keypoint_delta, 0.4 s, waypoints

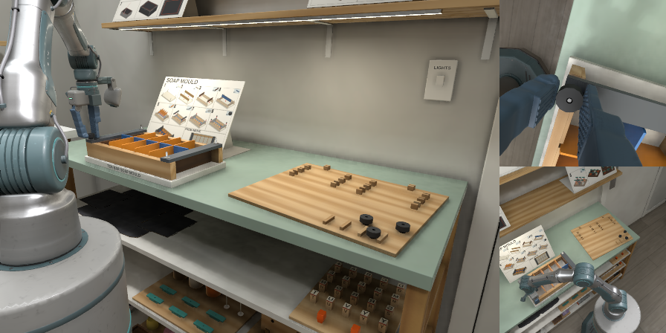R -526 262 1173, 1 100 0, 57 -1 82, 27. Base. Camera 359, 0 30 95, 100 -1 0

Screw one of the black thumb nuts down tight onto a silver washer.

R502500499513501522487501475 B500500500
